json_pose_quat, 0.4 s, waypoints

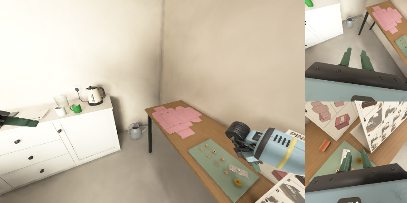R 422 -481 971, -20 -54 -82, -97 22 9, 29. L 374 414 1253, 66 -16 -73, -23 -97 0, 30. Base. Camera 115 2 1465, 89 2 -45, 2 -100 0
{"right": {"position": [0.422, -0.481, 0.971], "rotation": [0.262, 0.607, -0.735, 0.153], "gripper": 0.029}, "left": {"position": [0.374, 0.414, 1.253], "rotation": [0.045, 0.924, -0.108, 0.365], "gripper": 0.030}, "base": [0.000, 0.000, 0.000]}

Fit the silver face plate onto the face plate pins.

{"right": {"position": [0.491, -0.499, 0.865], "rotation": [0.370, 0.524, -0.721, 0.262]}, "left": {"rotation": [0.046, 0.924, -0.109, 0.365]}}
